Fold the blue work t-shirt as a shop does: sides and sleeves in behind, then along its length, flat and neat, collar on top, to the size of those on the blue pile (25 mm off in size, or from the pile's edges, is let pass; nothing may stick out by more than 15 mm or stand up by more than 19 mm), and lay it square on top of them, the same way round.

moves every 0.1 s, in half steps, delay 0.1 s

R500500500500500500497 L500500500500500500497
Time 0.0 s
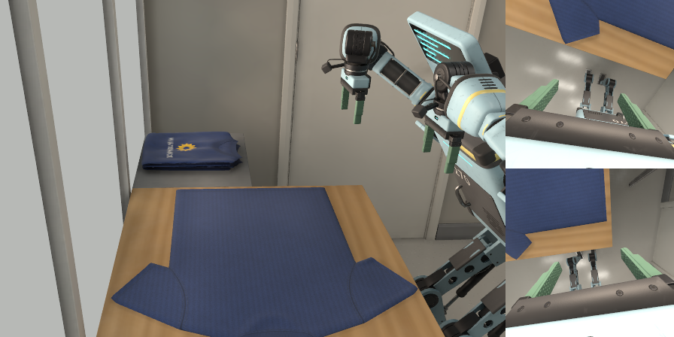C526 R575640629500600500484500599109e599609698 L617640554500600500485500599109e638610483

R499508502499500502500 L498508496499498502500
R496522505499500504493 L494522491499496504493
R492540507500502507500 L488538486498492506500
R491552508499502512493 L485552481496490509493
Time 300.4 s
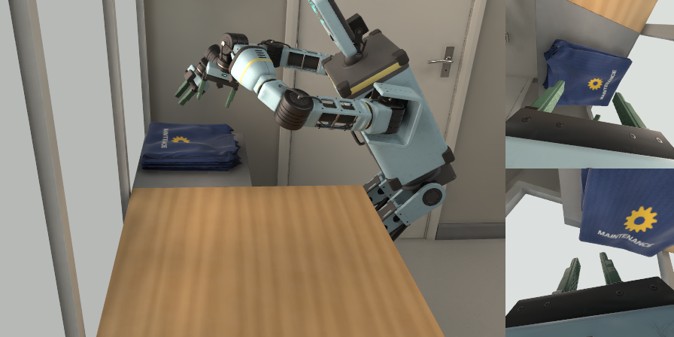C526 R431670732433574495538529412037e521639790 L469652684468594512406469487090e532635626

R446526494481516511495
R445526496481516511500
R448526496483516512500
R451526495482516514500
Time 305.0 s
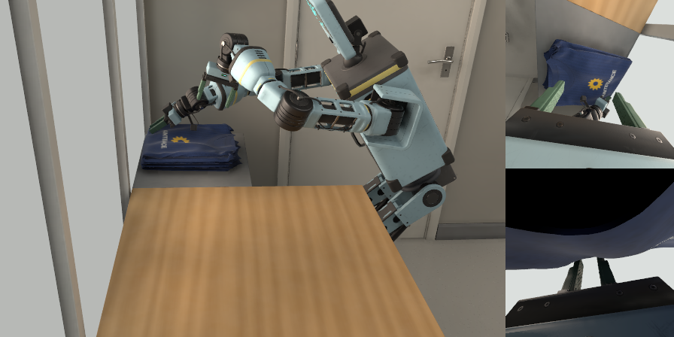C526 R407698730419558496507503400026e521660763 L469652684468594512406469487090e532636626

R500508500
R501508498
hold
R500504500
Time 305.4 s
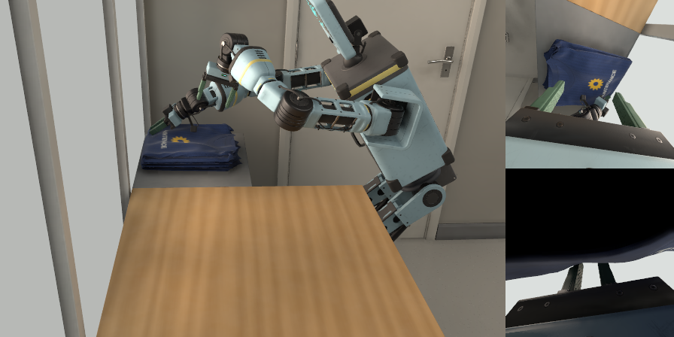C526 R407699730419558496507503400026e522660763 L469652684468594512406469487090e532636626

hold
hold
hold
R500504500
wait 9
R500506500
hold
R500508500
R500510500
hold
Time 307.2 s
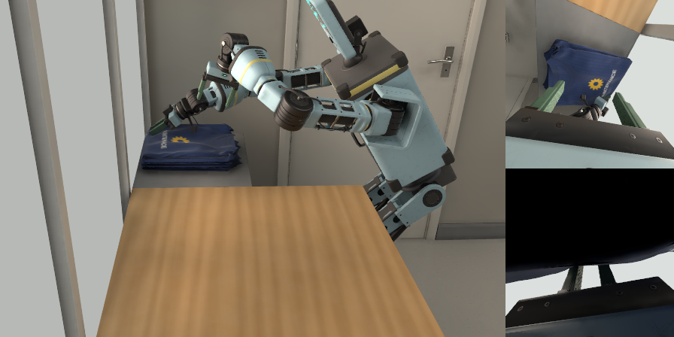C526 R407700730419558496507503400026e522661762 L469652684468594512406469487090e532636626

R503512500
hold
R502514501
hold
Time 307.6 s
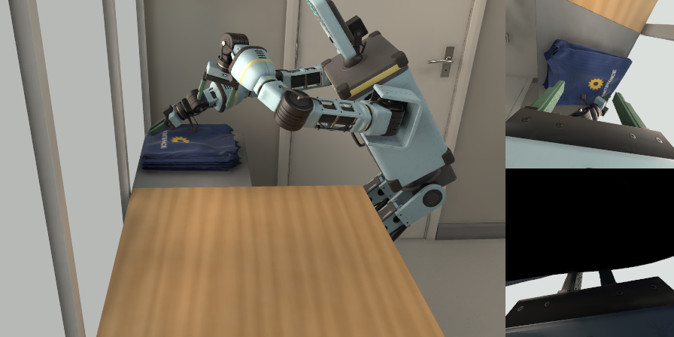C526 R407700730418557496507503400026e522661763 L469652684468594512406469487090e532636626

R503516500
hold
hold
hold
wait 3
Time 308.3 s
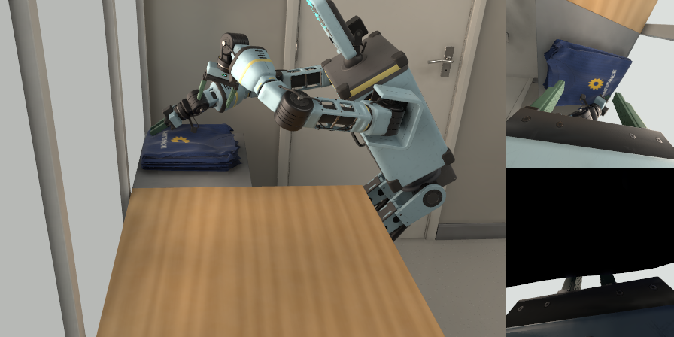C526 R407700730418557496507503400026e522661763 L469652684468594512406469487090e532636626

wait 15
R503502500
R503486500
R503464500
R504444501502498497500
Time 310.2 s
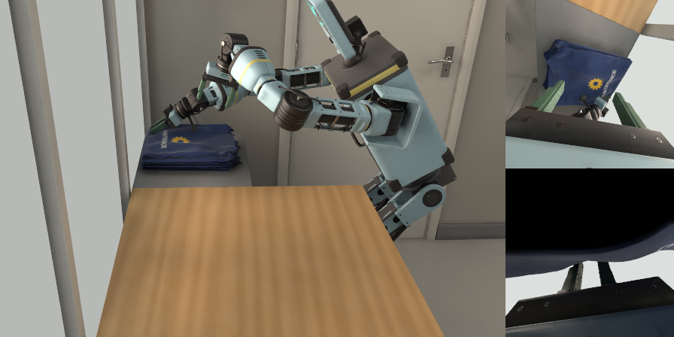C526 R407696730419558496507503400026e521659766 L469652684468594512406469487090e532636626

R509448502508492493500
R512464504511488489500
R516474509515484487500
R524472511517482488500
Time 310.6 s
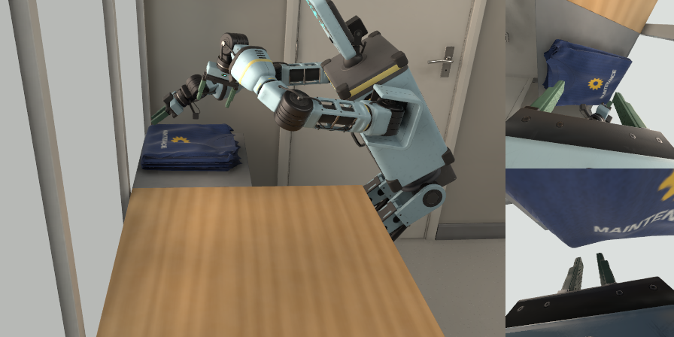C526 R410687731424564494516510402026e520653770 L469652684468594512406469487090e532636626

R531472516517484488500
R534472518518484486500
R537476518517484485500
R541476519517484485497
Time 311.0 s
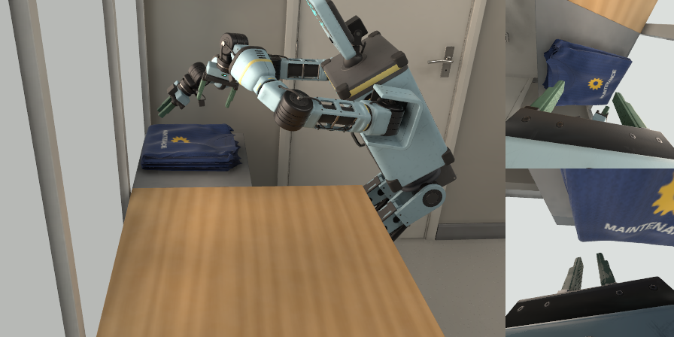C526 R417681734431572494530521407026e519647780 L469652684468594512406469487090e532636626

R543480520518484486500
R543484520517484488500
R538492519514482488500
R534496518511480489500
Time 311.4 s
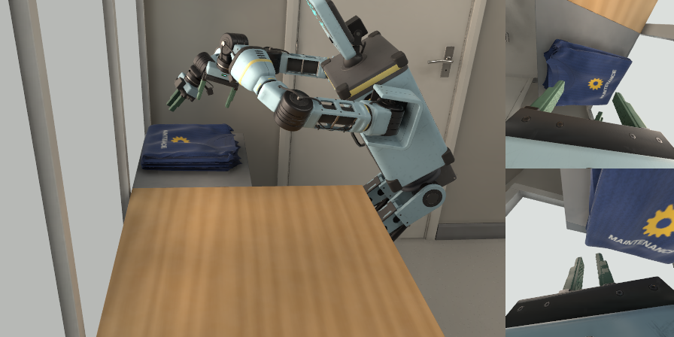C526 R426677739439579495544529415023e520643789 L469652684468594512406469487090e532636626

R531500516507476490500
R530502513504474491500
R530504513502474491500
R530504513502474491500
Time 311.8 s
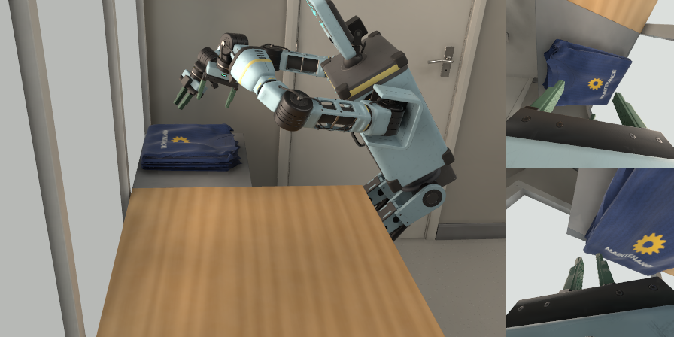C526 R433677742445583488561529426023e521643798 L469652684468594512406469487090e532636626

R532506517503474492500
R533506516502474494500
R535506517500474493500
R535506517502474491500
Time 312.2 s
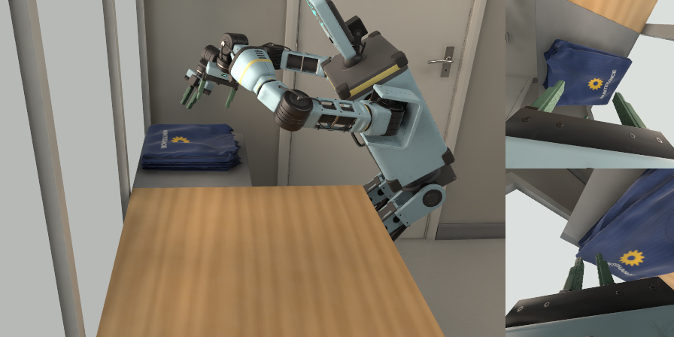C526 R440678746453586479576527441023e524645807 L469652684468594512406469487090e532636626

R535506517503474492500
R533508516503474492500
R533508516503474492500
R532508514502474491497
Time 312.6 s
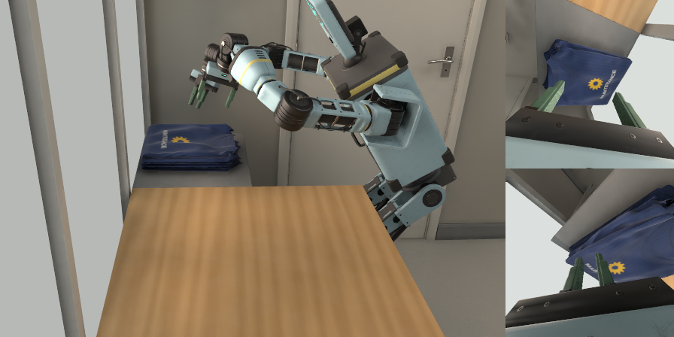C526 R448680749463589473588524458023e526646814 L469652684468594512406469487090e532636626

R532508514502474491500
R529508515503474492500
R526508512503474492500
R523508510503474492500
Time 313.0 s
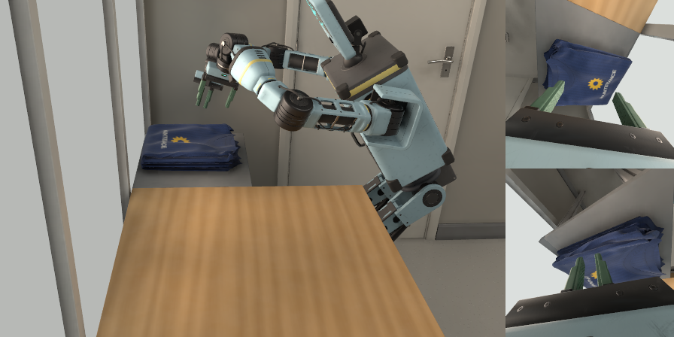C526 R454682753474591468595519477020e528648817 L469652684468594512406469487090e532636626

R520510507503474492500
R521510506502474491500
R527520508499478489500
R534530508494480485500
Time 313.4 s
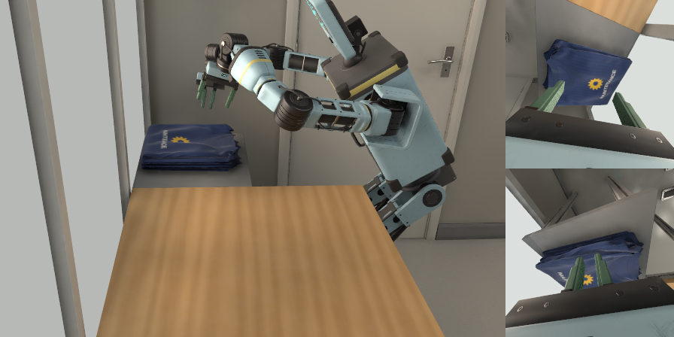C526 R459685754487593465599513496020e528649818 L469652684468594512406469487090e532636626

R534542508492482481500
R530548507492486481500
R519552505494490485500
R509550502494492491500
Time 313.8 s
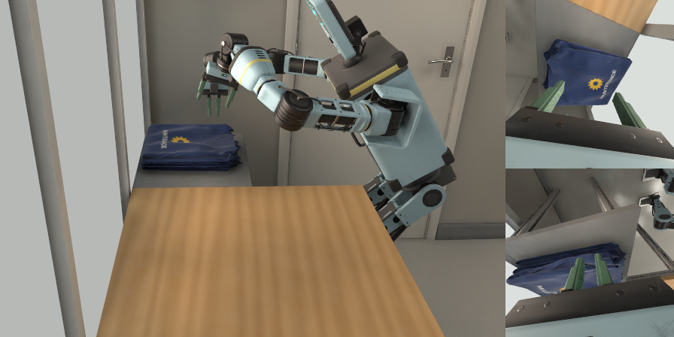C526 R466695756503591459600500507020e529656819 L469652684468594512406469487090e532636626

R504542495496496495500
R500532493
R501518496
hold
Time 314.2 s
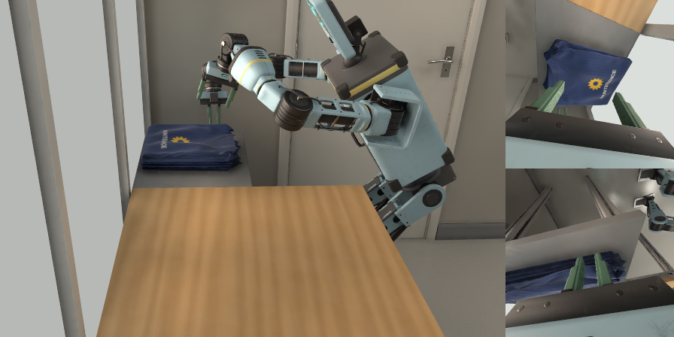C526 R466702755506591458600498509020e529659818 L469652684468594512406469487090e532636626

hold
L500506510504500498497
L500512523507500498492
L499520534511502496500
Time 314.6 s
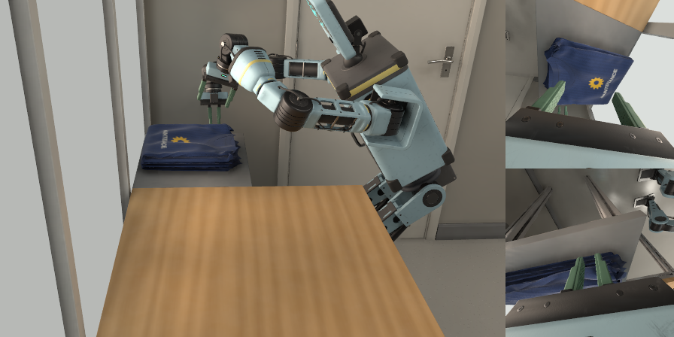C526 R466702755506591458600498509020e529659818 L469654688469594515405471486082e532637627

L498524542516504495495
L499528547519502495500
L500528550520502493494
L500530553520504493500
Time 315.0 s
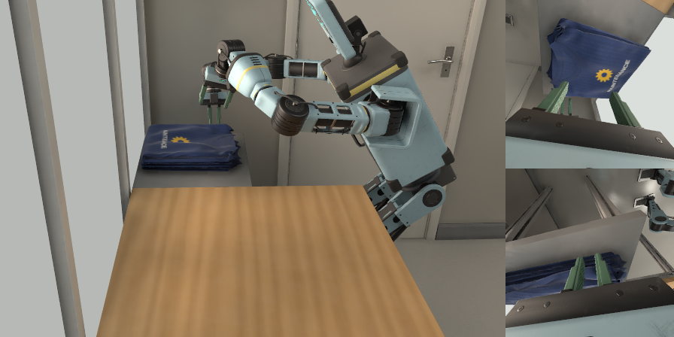C526 R466702755506591458600498509020e529659818 L468659697473592528404477484071e530643630

L500532553522504494494
L500530550522504494500
L500532550522502494494e495532514
L500532550520502493500e497530513
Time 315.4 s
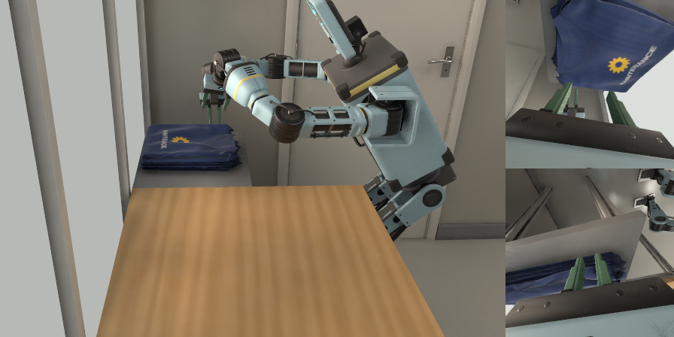C526 R466702755506591458600498509020e529659818 L468666708478588543403484483059e528651633

L501532548520504493497e497530513
L500530550516504495500e497530520
L501532548514504495497e496528525
L501532548511506496500
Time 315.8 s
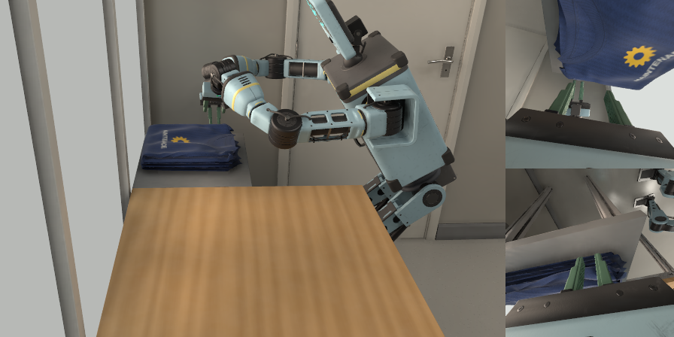C526 R466702755506591458600498509020e529659818 L468673719484582555402491485053e528657638

L499532547511506496496
L499534547511504496500
L499532547512504497496
L500532546514504495500
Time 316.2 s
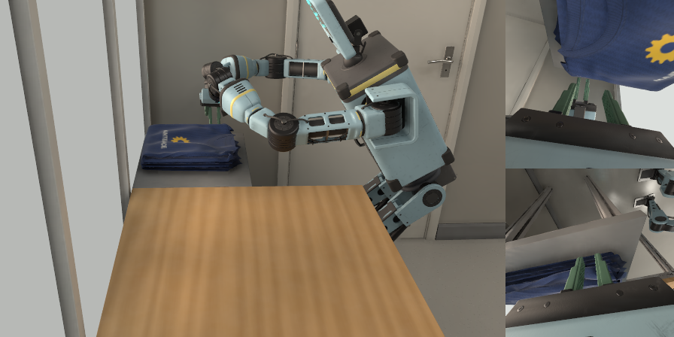C526 R466702755506591458600498509020e529659818 L468680730488578562401495488045e527663645

L500534546514506495497
L500536543514506495500
L502538537511504496500
L501540526
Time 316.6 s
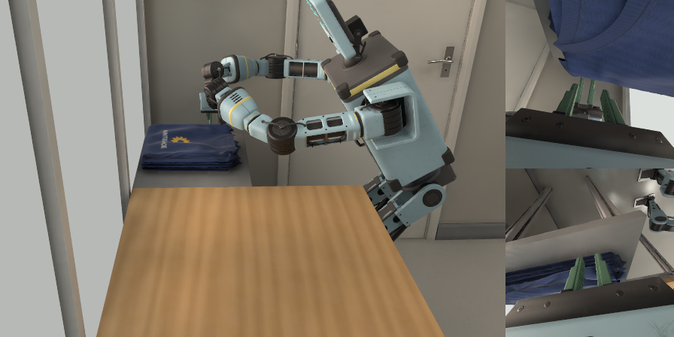C526 R466702755506591458600498509020e529659818 L468689739494571570400500492042e528669651

L499540517
L500536510
L500528503500500500500
L500516500
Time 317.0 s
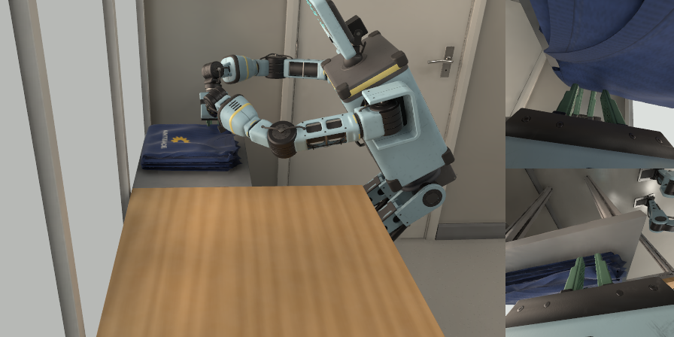C526 R466702755506591458600498509020e529659818 L468696741494571570400500492042e529673653

hold
hold
R498500499
R498500496
R500500493
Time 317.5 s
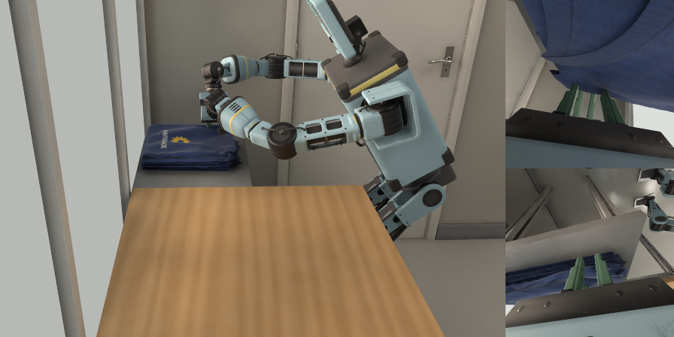C526 R466702755506591458600498509020e529659818 L468697741494571570400500492042e529673653

R502500491
R500500490500500503500 L500498500
R500500490
R500498490
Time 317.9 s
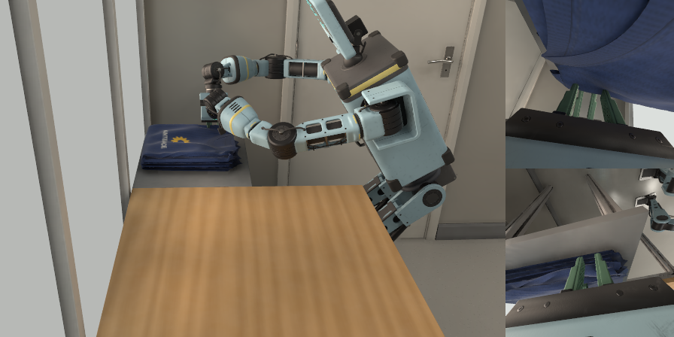C526 R466702753504591458600499509020e528659817 L468697741494571570400500492042e529673653

R500498490
R500500490 L500500500501500498500
R500500490
R500500490499500502500 L500500503
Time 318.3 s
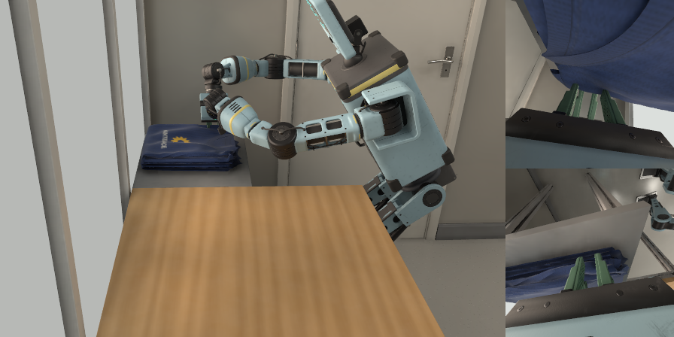C526 R466702750504591458600499509020e528659816 L468697741495571570400501492042e529673654

R500500490
R499500492 L500498503
R500500490 L500498503
R500500490 L499500504
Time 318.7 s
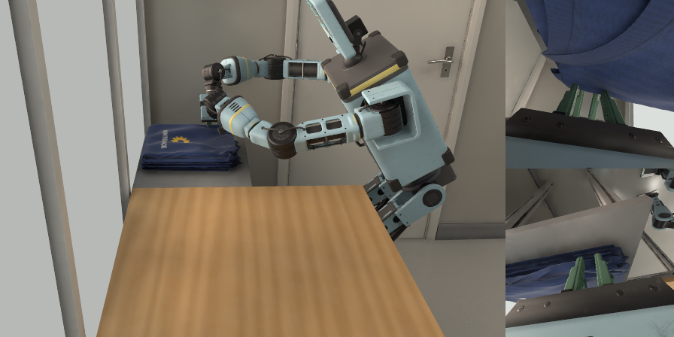C526 R466702748504590458600500509020e527659815 L468696742494571570400501492042e529673654

R500500490 L501500506
R500500490 L501500506
R500500490 L501500506
R500500493
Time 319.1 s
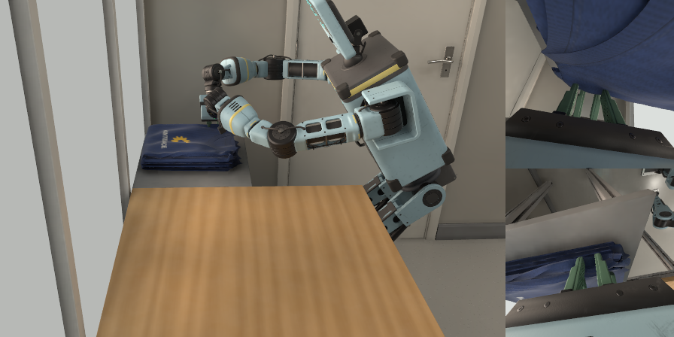C526 R466702746504591458600500509020e527659814 L468696743494571570400501492042e529673655

R501500496 L500500503
hold
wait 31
L500502500
L500504500
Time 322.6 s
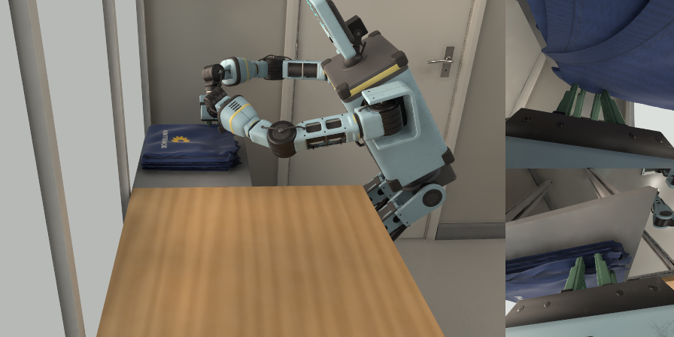C526 R466702745504591458600500509020e527659814 L468696744494571570400500492042e529673655

L499506502
L499506502502500501500
L502508501
L501508498
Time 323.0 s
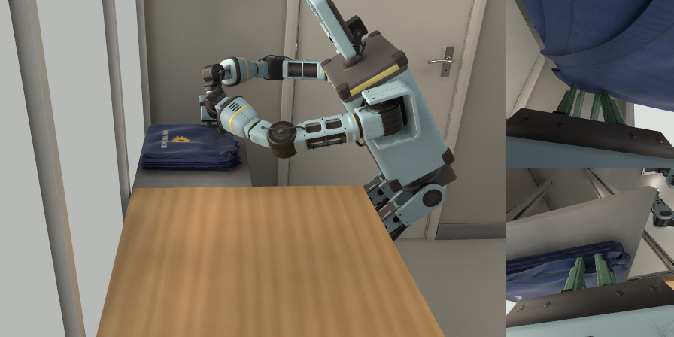C526 R466702746504591458600500509020e527659814 L468697744494570571400500492042e529674655

L500506500
L499506502
hold
hold
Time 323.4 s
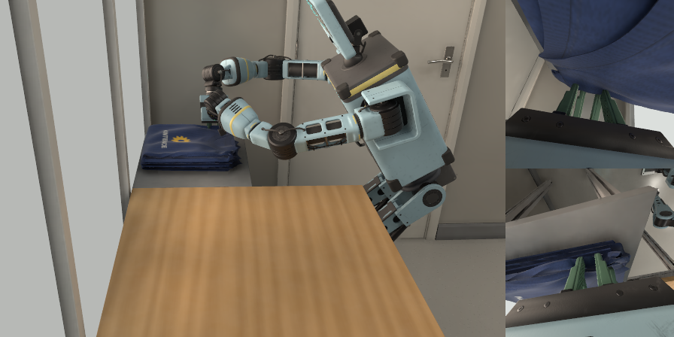C526 R466702745504591458600500509020e527659814 L468698744494570571400500492042e529674655

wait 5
L500500500
R500500500500502500500 L500494500
L502484501e495486496
L502478501
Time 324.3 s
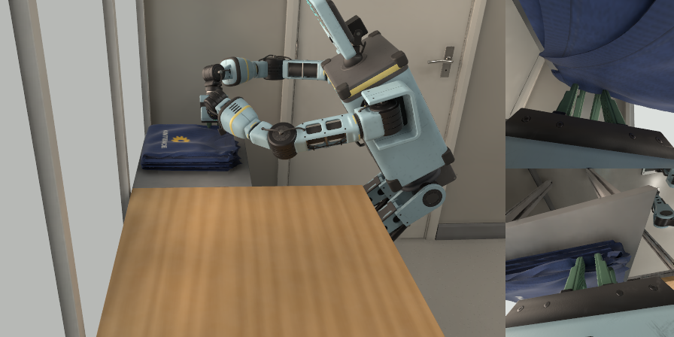C526 R466702745503591458600500508020e527659814 L468697744494570571400500492042e529673655

R500500503 L498474499499500502500
R499498504502500501500 L500474497
R501498506 L500474493
R501500508 L500476487498500499500
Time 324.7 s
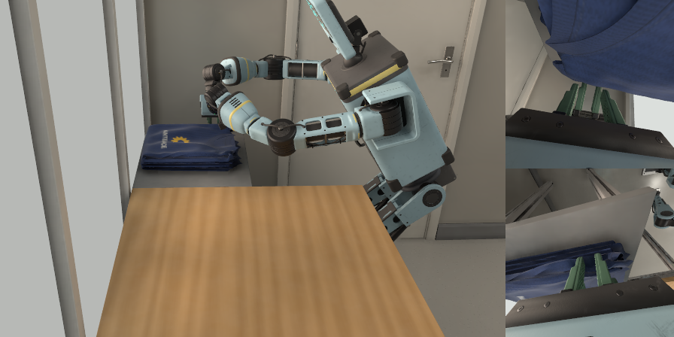C526 R466701746503591458600501508020e527659815 L468691743494571570400499492042e528670654

R501502508 L499478484
R500500507 L499480482
R500500507 L500480480
R498498509 L500480480497500500500
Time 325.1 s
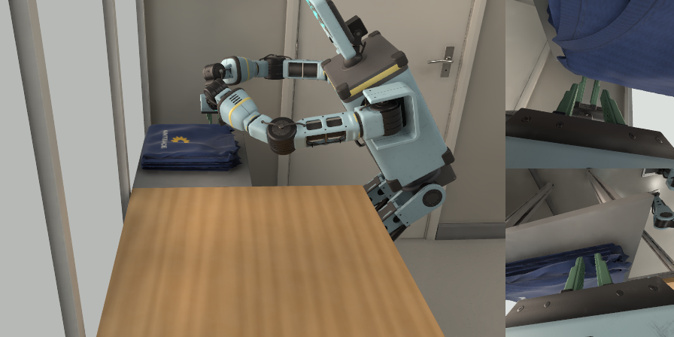C526 R466701748503591458600500508020e527659816 L468686739494571570400500492042e528668651

R501498508 L500482480496500499500
R501500508 L499484479496500499500
R501500508 L500484477496500499500
R502500507 L501484476494500501500
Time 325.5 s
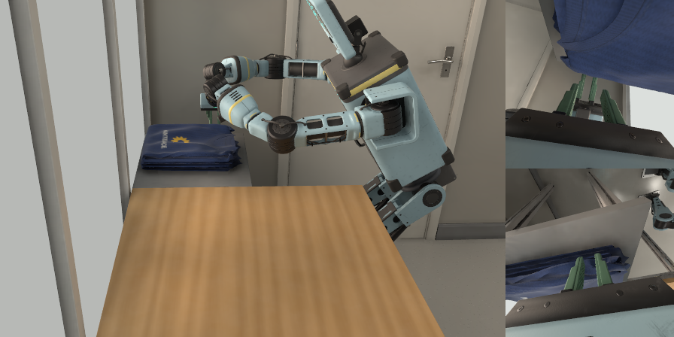C526 R466701750503591458600500508020e528659817 L468683734494574568400500492042e527665648

R502498507 L500486477494500501500
R502498507 L500488477496500499500
R502500507 L498488476496500499500
R502500507 L499486474
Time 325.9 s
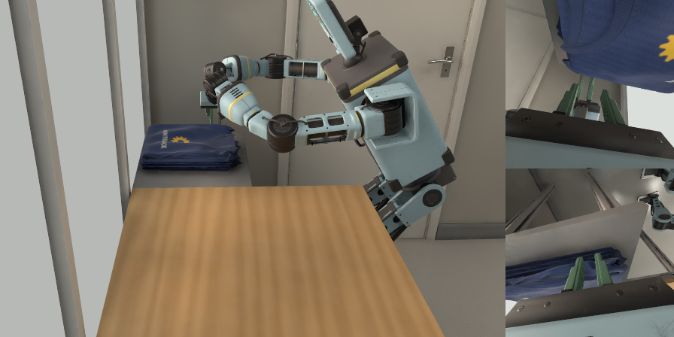C526 R467701751503591458600500508020e529659818 L468680729494576565400499492042e527663646

R502500507 L501486476496500499500
R502498507 L501488476
R502500507 L501490478496502499500
R504500505 L500492480
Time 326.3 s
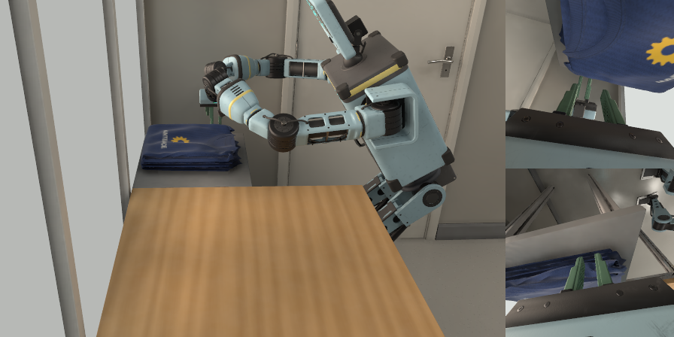C526 R468701753503591458600500508020e529659819 L468677723495578562400500492042e527661643

R504500505 L499492484497500500500
L500494487e499492492
Re499492502 Le499488492
L500500497
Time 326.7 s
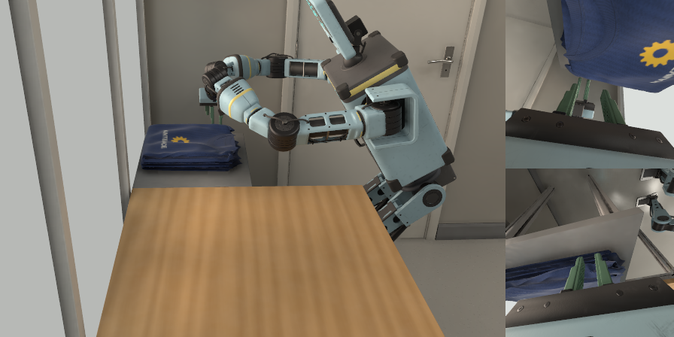C526 R468701754503591458600500508020e530659820 L468676721495579562400499492042e527659641

hold
hold
R504502501
R507502500
R509504502
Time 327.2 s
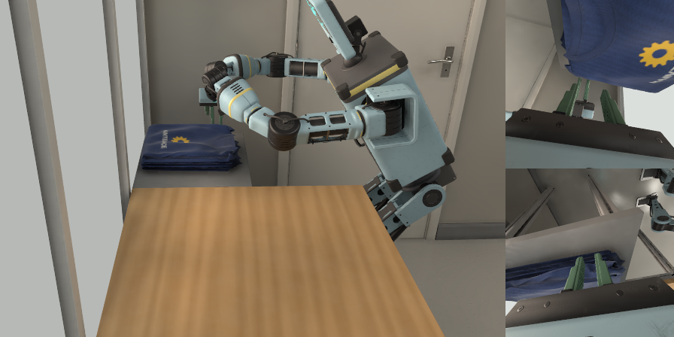C526 R468701754503591458600501508020e530658821 L468676721495579562400499492042e527659640

R510506500
R512506501
R514506501
R514506501498500499500
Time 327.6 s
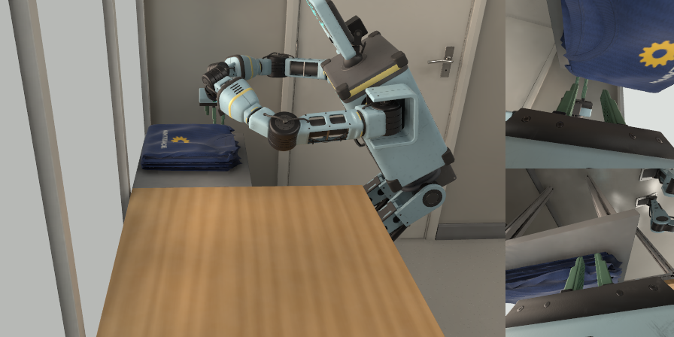C526 R471702754503591458600501508020e531659823 L468676721495579562400499492042e527659640

R513506500
R513506500
R513506500
R513508500
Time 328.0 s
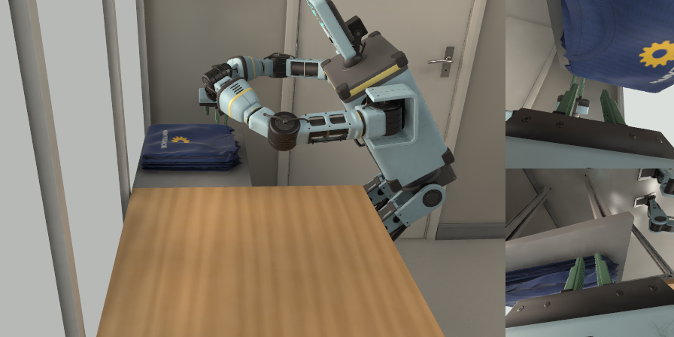C526 R474704754503591458600500508020e533660825 L468676721495579562400499492042e527659640

R511510499
R508508493
R506506489
R504504485
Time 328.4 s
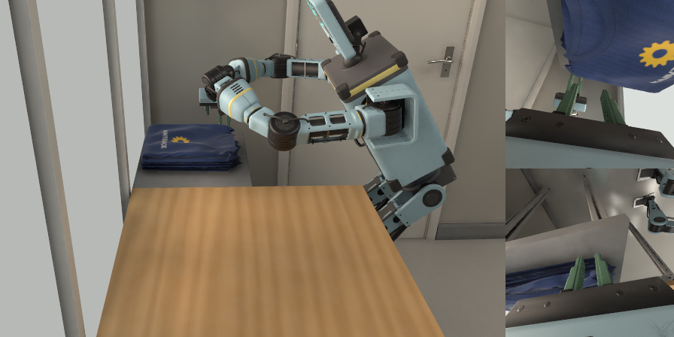C526 R476705753503591458600500508020e533661826 L468676721495579562400499492042e527659640

R501500486
R498496486
R498496486
R499494484
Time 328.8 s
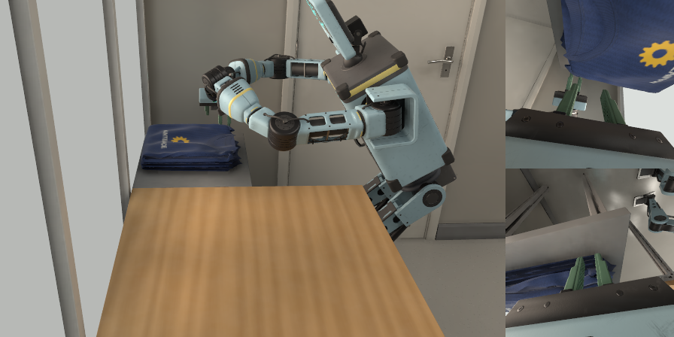C526 R476705750503591458600500508020e532661824 L468676721495579562400499492042e527659640

R498494486
R499492489
R499492492
R499494492
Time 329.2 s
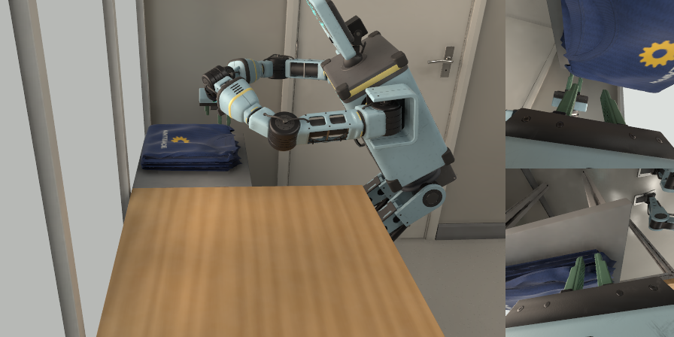C526 R476704747503591458600500508020e531660822 L468676721495579562400499492042e527659640

R499496494
R500498497
hold
hold
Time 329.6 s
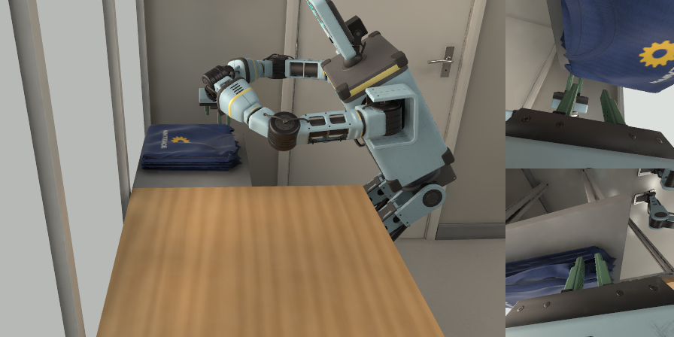C526 R476703746503591458600500508020e531660822 L468676721495579562400499492042e527659640

hold
R500500503
R501498506
R500498510
R500498513
R502498514
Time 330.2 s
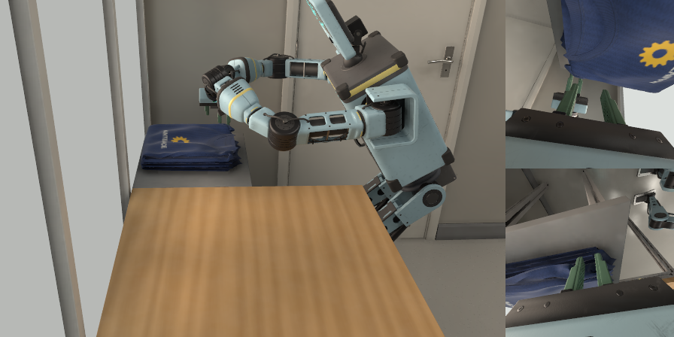C526 R476703748503591458600500508020e531660823 L468676721495579562400499492042e527659640

R503498515
R501498516
R500498513
R501498511
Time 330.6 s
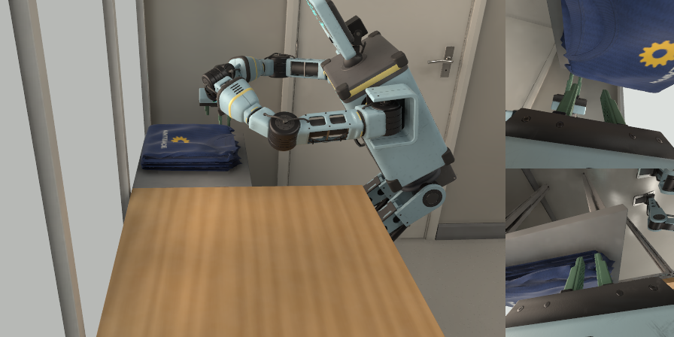C526 R476702751503591458600500508020e533660825 L468676721495579562400499492042e527659640

R501500508
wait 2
R500500500
hold
R500498500500500497500
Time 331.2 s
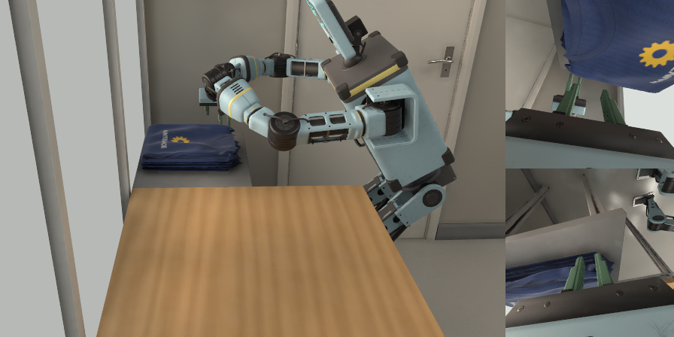C526 R476702752503591458600500508020e533660826 L468676721495579562400499492042e527659640

R498496503499502494500
R496492505496508492500
R494486508494512488500
R494482511493516482503
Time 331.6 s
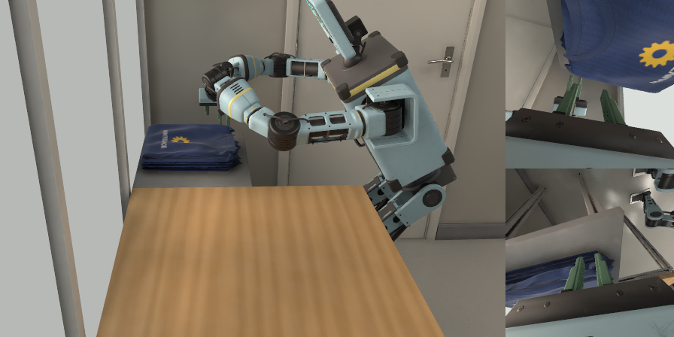C526 R475700754507589455600494503020e533660825 L468676721495579562400499492042e527659640

R493480510492518481500
R490480510490518480500
R491482508491518478500
R492484507491520478500
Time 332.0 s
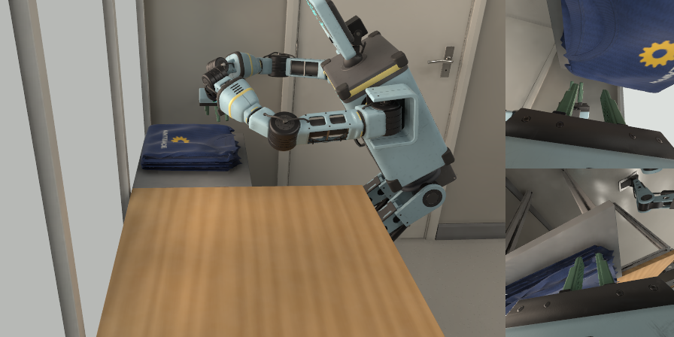C526 R474696756514584448597478490023e532659824 L468676721495579562400499492042e527659640

R492484504491520478500
R492484504491520478504
R492488501491520478500
R493490500490520477505
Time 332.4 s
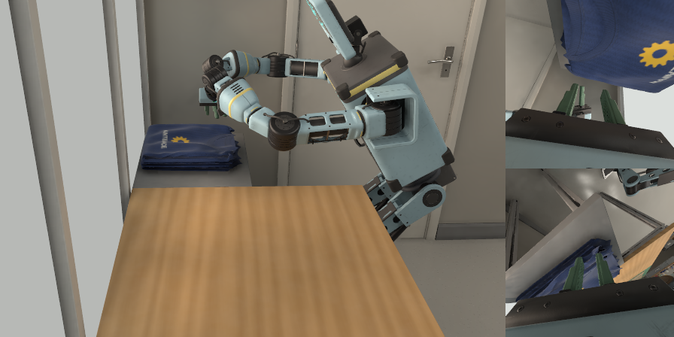C526 R472693756519578440589461478027e531659822 L468676721495579562400499492042e527659640

R494492498490518477500
R494492498490518480500
R496492499490520480500
R494490501491520478504
